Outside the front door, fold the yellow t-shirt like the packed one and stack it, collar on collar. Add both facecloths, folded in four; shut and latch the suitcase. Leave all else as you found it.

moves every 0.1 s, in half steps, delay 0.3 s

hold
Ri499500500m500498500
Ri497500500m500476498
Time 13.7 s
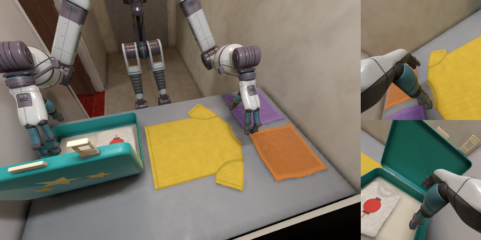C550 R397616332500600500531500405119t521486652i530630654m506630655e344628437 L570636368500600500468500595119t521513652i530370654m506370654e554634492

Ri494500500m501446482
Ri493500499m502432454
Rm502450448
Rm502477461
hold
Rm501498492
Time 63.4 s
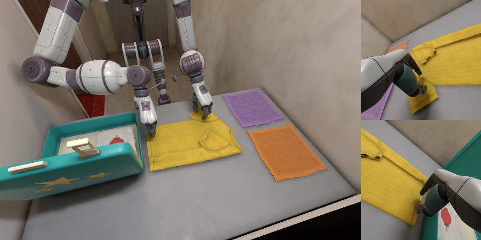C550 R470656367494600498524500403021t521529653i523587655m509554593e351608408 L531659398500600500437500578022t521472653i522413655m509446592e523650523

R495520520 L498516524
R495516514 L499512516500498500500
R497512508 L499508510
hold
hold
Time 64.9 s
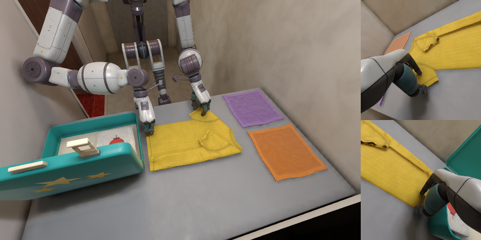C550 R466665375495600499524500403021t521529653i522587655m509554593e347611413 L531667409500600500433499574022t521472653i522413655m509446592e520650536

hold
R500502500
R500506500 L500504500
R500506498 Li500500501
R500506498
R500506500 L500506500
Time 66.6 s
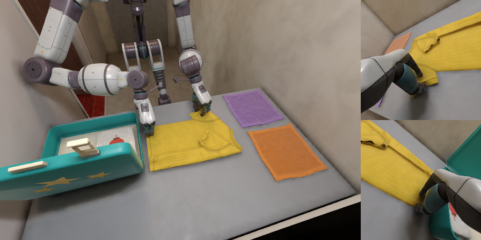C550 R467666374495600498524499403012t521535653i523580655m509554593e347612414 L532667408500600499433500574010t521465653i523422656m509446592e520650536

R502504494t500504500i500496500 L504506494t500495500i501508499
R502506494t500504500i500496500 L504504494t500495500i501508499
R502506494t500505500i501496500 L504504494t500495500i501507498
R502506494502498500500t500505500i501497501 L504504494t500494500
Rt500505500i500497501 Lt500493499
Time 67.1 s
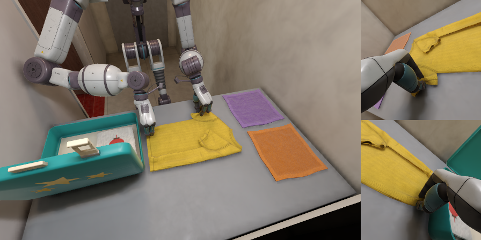C550 R467666372495600498524499403002t522541653i524573655m509554593e348612413 L533667406500600500433500574000t522458654i525433655m509446592e521650534

Rt500505500i500497501 Lt500493498
R500506500t500505500i500495500 Lt501484494i502514495m500500497
R500506500t500506499i501494499 L502504498t502475491i504523491m500501496
Rt500508499i501494498 Lt503473489i505525489
Rt500509497i501493498 Lm500500496
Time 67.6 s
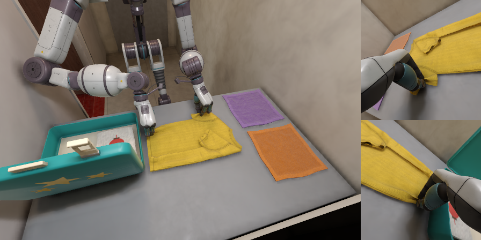C550 R467666371495600498525500403000t521546654i525567656m509554593e348611413 L534667406499600500433500574000t521456654i525435655m509446592e521650534

Rt502518494i503484494m500500497 Lt503471490i505525489m500500496
Rt503527490i505474490m500499496 Li505525489m500500496
Rt503529488i505473488 Lm500500496
Rt503529489m500500496 Lm500500496
Rt503530488i505473488m500500496 L502504500m500500496
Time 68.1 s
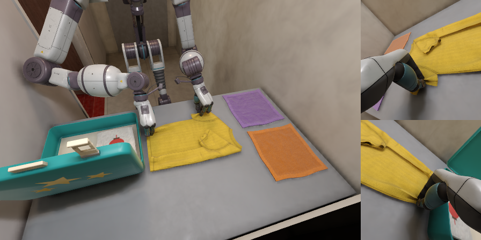C550 R467666371495600498525500403000t521546654i525566655m509554590e348611413 L534667406499600500433500574000t521456654i525436655m509446585e521650533

Rm500500496 Lt503471489m500499497
Rm500500496 L502500498502500498500m500499498
R502502500502500500500m500500496 L502494496502504498500m500498498
Rm500500496 L502488494504506496500
R502500500504500500500m500500497 L502482494504506496500
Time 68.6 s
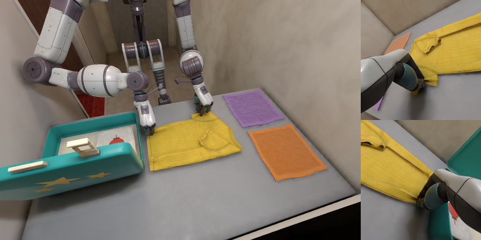C550 R467666371495600498525500403000t521547654i525566655m509554585e348611413 L534667406500600500433500574000t521456654i525436655m509446580e521650533

R500498500m500501497 L501478492504506496500
R500496498502500500500 L501478492504508496500
R500494498502500500500m500502498 L501476490504508496500
R502494498504500500500 L501476488504510496500
R502494496504500502500 L503476484504510496500
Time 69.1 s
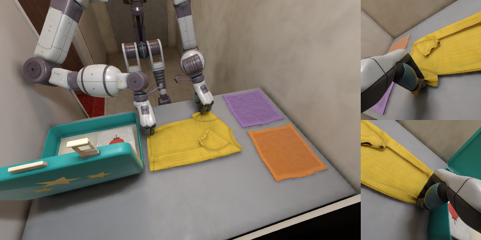C550 R467666371495600501525502403000t521547654i525566655m509555579e348611412 L535662404503600504437499578000t521456654i525436655m509444579e525649529

R500494494 L505476484506510496500
R500494494504500500500 L505474482506510496500
R500496494 L504474478506510496500
R500496494504502500500 L504476476506510496500
R500496494504502502500 L504476474506512496500
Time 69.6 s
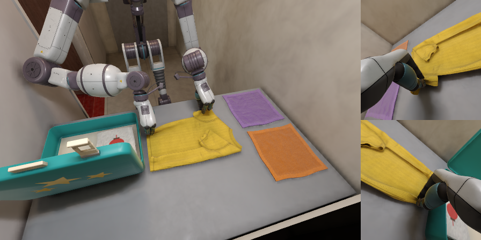C550 R468664370494600503525504403000t521547654i525566655m509556578e349611411 L535656401507599507444498583000t521456654i525436655m509444579e529648522

R503494492504500502500 L506478472506512496500
R503494492 L508478471506512496500
R503496492504500500500 L506482468508512499500
R501496492506500500500 L506484466506512498500
R501496492 L508486467506512498500
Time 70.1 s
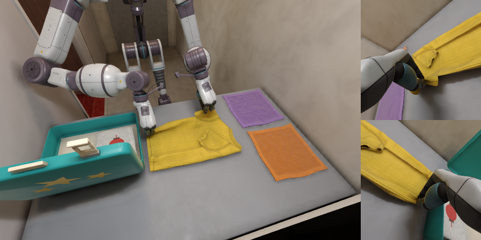C550 R468662368493600507524508403000t521547654i525566655m509556578e351610409 L537649393512598513454494588000t521456654i525436655m509444579e535646509

R503498492504500500500 L508488467506512500500
R503498490504500502500 L509492465506512502500e521484459
R503498490504500502500 L509494465506510500500
R503500492504500500500 L511496465504510500500
R503498492504500500500 L509500465504512502500
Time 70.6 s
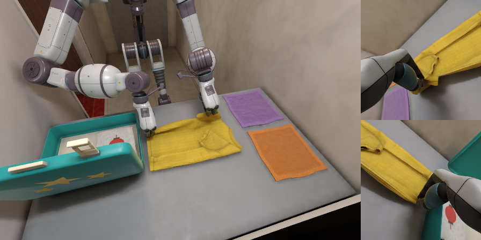C550 R468661366492599511524512404000t521547654i525566655m509556578e352609407 L539645384514597517464489593000t521456654i525436655m509444579e540642497

R501500492 L508502467504512504500
R503500492504500502500 L508504469504510504500
R503502492 L508508471504510504500
R503500492504500500500 L508510473504510504500
R500502494 L506512474502510504500
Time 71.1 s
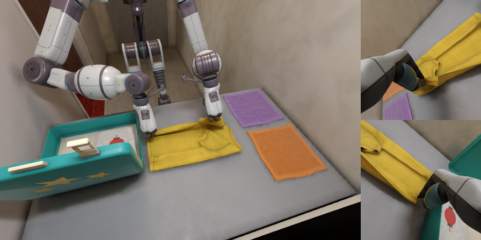C550 R469661364491599514524516404000t521547654i525566655m509556578e354608406 L541646375514597521474484595000t521455654i525436655m509444579e543638488

R500502494502502500500 L506510476502510504500
R500504494502502500500 L506512478502508506500
R500502494502500500500 L507512480502508506500
R500502496502500502500 L505512482502508504500
R500502496504500502500 L505512484502508504500
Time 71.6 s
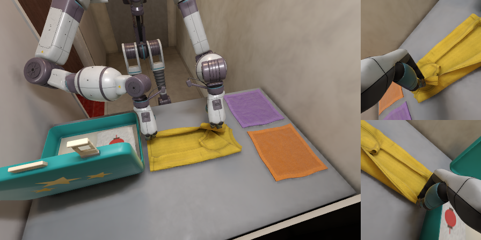C550 R469661362491598517523518404000t521547654i525566655m509556578e355608405 L543648369513597522482480596000t521455654i525436655m509444579e544636484

L503512486500506504500
R502502496 L503512488500506504500
L501508492
hold
hold
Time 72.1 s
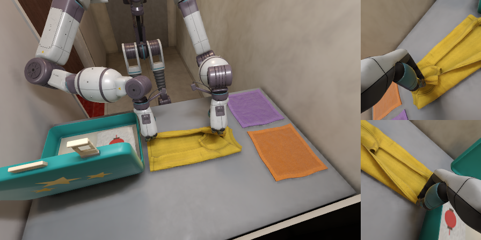C550 R470662361490598519523521405000t521547654i525566655m509556578e356608405 L544652364510597523490478597000t521455654i525436655m509444579e545635481

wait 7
L502502498
R500502498502500500500 L502506494502504502500
R500502496 L503510490502506504500
R502502494502500500500 L501514486502508504500
R503502492504500500500 L503520484502508506500
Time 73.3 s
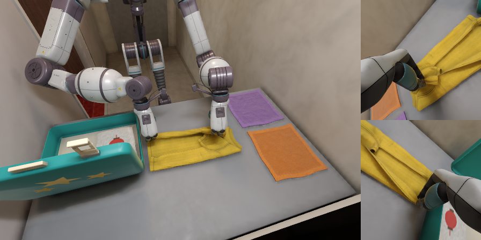C550 R470662361490598519523521405000t521547654i525566655m509556578e357608405 L544652363510597523491478597000t521455654i525436655m509444579e545634480

R503502492e505492490 L503522484501510508500
R503504492504500500500e505492492 L503524484501510508500
R501504492 L501524486499510508500
R500502494504500502500 L501522490499510508500
R500504496 L500522494500510506500
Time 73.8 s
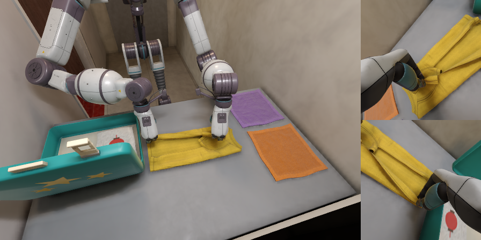C550 R470663360490597521523523405000t521547654i525566655m509556578e358608404 L545657360507597524499476597000t521455654i525436655m509444579e545633478

L500516494500508504500
R500502498
L500502498500500502500
hold
hold
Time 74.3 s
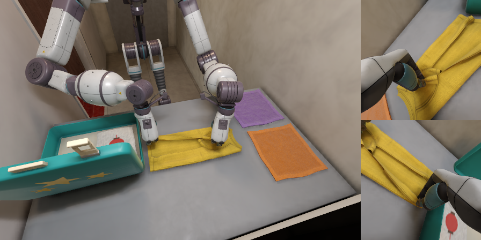C550 R470664358488596524523526406000t521547654i525566655m509556578e359607403 L545663357503597524509476597000t521455654i525436655m509444579e545632477

R500500500498500498500t503529489i505473488 L500498498498500500500t503472490
R500498498494500498500t502518493i503484493m500499503 L500498498494500500500t502482493i503515494m500501503
R500498496492500497500t501498498i500505499m500498509 L500498498492500499500t501501498i499494500m500500507
R502498496492500497500t500483500i498519500m500499508 L500498496492500501500t500515500i497480501m500503511
R502498496492500497500t500480500i496521500m500498510 L498498496492500501500t500517500i496477500m500501510
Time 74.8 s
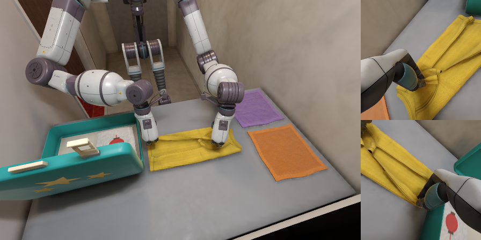C550 R471664358489597523523525406000t521547654i525566655m509556578e359607403 L545663357502597524509476597000t521455654i525436655m509444579e545632477

R502498496490500497500t500482500i497519499m500500507 L498500496494502502500t500516500i497479499m500500507
R500500496490500497500t500493499i499507499 L500500496494502502500t500506500i499492499m500500503
R500498496492500497500t500499500 L500498496492500501500m500499502
R502500496492500497500 L500498498492498499500
R502500498492498499500 L500498496492500499500t500499500i500501500
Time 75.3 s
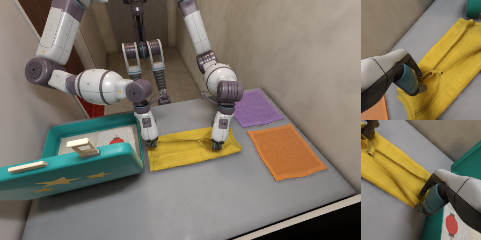C550 R471663357491599515523516404021t522529653i522587654m509553591e357608404 L545662355502599516510484598022t521472653i522412655m509446592e545634479

R500500498492498499500 L500498496492500501500
R500498496492500497500 L498500496494500502500
R502498496492500497500 L498500496494500502500
R502498496492500497500 L498498496492500501500
R500500498494500498500
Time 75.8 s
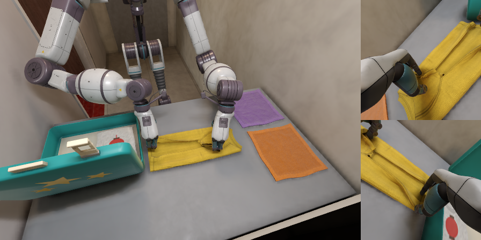C550 R471663355493599508524510403022t522529653i523588654m509554592e356608405 L545662354501600510510490599022t521471653i522412655m509445593e544635482

hold
hold
hold
R500500498494500500500 L500500496496500500500
R500498496488500497500 L501500490492500499500
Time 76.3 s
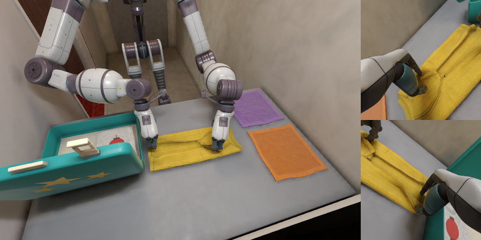C550 R472662354495600503524504403022t522529653i523588654m509554592e355609406 L544661353500600505510495599022t521471653i522412655m509445593e544636483

R500496496482498497500 L501500488490500501500
R500496494478498494500 L499500486490500501500
R503498492476498494500e487504509 L499502484488500501500
R503500490476498494500 L499500482486500501500
R505500486480500495500 L501500480488500501500
